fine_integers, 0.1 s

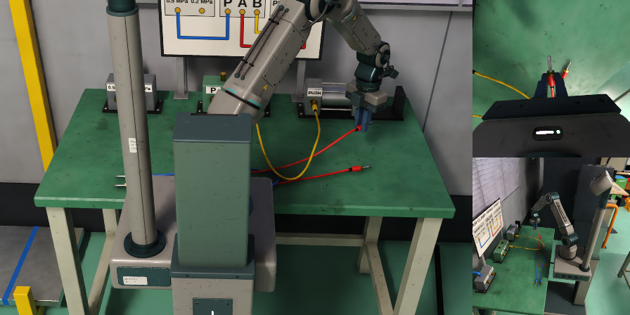R 425 -392 113, -3 0 -100, -80 -60 2, 14. Base. Camera -1000 -41 1008, 81 0 -58, 1 -100 2
42488,-39199,11296,28038,-13922,-382,1355,0,0,0

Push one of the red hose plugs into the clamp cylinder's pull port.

45962,-41646,13457,29542,-9876,-528,0,-6,0,-4
